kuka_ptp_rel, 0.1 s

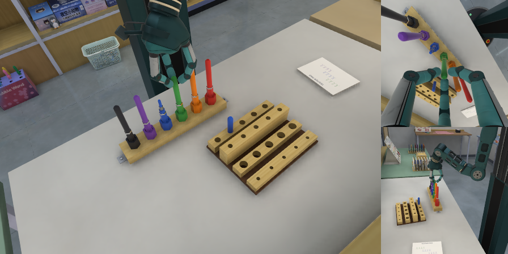R joints 31 -2 125 -26 -92 -145, 321 -199 170, -1 1 -100, -27 96 1, 17, tips 0 -17 152, 15 9 151, -14 8 152. Torso joints 817. Camera 746 -411 546, -56 31 -77, 59 80 -11

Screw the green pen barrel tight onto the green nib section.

PTP_REL {A1 1.81, A2 -0.82, A3 0.76, A4 5.89, A5 2.26, A6 -7.83}
GRIP(15.6)
SET_thumb({thumb_x 0.0, thumb_y 3.3, thumb_z 1.0})
SET_index({index_x -1.9, index_y -1.9, index_z 0.0})
SET_middle({middle_x 3.7, middle_y -2.3, middle_z 0.9})
